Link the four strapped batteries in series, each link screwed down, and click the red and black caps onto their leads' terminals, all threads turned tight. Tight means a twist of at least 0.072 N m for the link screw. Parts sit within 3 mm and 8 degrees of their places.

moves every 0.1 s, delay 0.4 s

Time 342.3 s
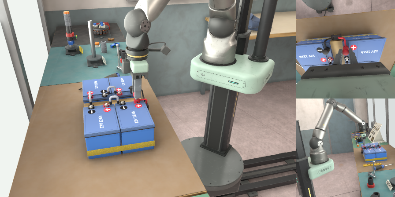C530 R493606432496600499523500403020e553494477

R500505500
R500510499500500499500
R500512499
R500511500
R500509500
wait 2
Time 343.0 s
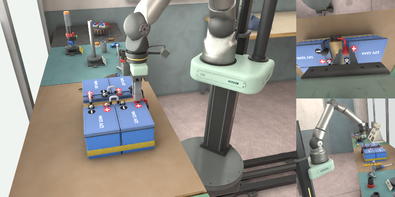C530 R493609431497600499523500403020e552495476

hold
R500503500
R500500500500500500510
hold
hold
hold
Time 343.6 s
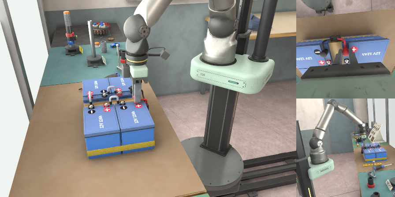C530 R492610431497600499523500403020e551496475

R501498500
R501494500
R500490500
R500488500501500498500
R500488500501500496500
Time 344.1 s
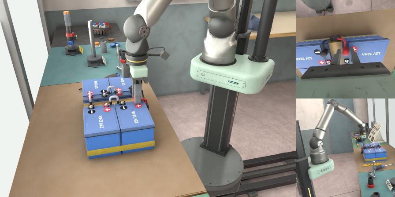C530 R493610431497600499523500403030e551496475

R500493500
hold
R500500500
R500500500500500500470
hold
